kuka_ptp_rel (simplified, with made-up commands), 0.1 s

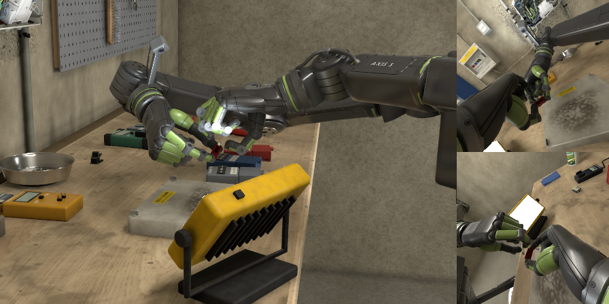R joints 64 55 -41 62 128 -101 6, 467 -308 134, -61 67 -43, 78 60 -19, 12, tips 14 27 124, 15 65 125, 7 45 63, -11 43 56, -22 42 50. L joints 102 -11 -93 84 41 -52 74, 467 -293 146, 34 -32 -89, -64 62 -47, 10, tips 17 -29 106, 18 -65 108, 6 -44 74, -10 -40 66, -21 -39 59. Torso joints 365. Camera 1053 546 397, -57 -78 -25, -81 58 2

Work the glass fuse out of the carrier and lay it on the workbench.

R: PTP_REL {A1 0.06, A2 0.02, A3 0.02, A4 0.02, A5 0.02, A6 -0.04, A7 0.06}
R: GRIP(0.0)
L: PTP_REL {A1 -0.29, A2 -0.42, A3 0.30, A4 -0.26, A5 -0.34, A6 -0.72, A7 -0.39}
